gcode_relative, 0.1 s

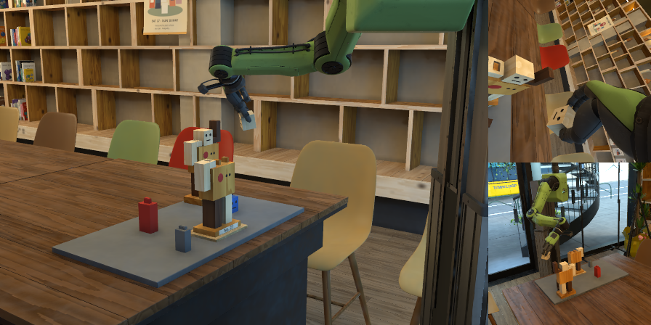R 335 -642 280, -46 -25 -85, 23 -96 15, 37, tips 15 20 124, 24 72 125, 6 72 125, -11 43 56. Base. Camera 249 898 470, 6 -98 -21, -100 -6 0

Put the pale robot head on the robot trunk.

G91 G1 X1.1 Y1.8 Z-0.7 A0.0 B0.0 C0.8 S22.4
